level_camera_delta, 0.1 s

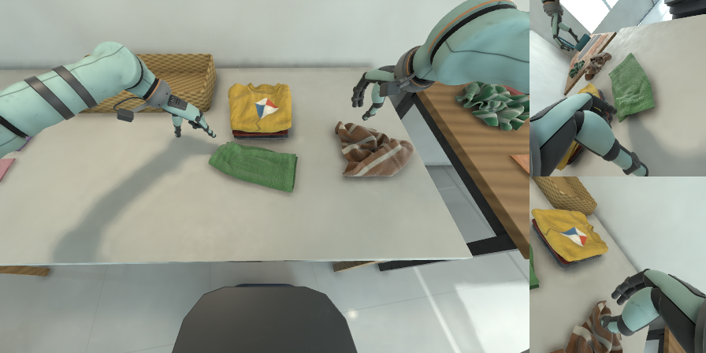R 219 293 351, 0 100 0, -20 0 98, 29, tips 13 19 104, 18 61 105, 3 60 105. L -189 395 370, -1 100 1, -100 -1 -1, 60, tips 12 11 103, 13 -86 105, 5 -37 62. Base. Head 0 45. Camera 465, 0 86 51, 100 0 0

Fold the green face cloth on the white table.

R500500500500500500501t500500500i500500500m500500500 L506499497500502500498t501497501i499501500m500500500 B500500500 E501500
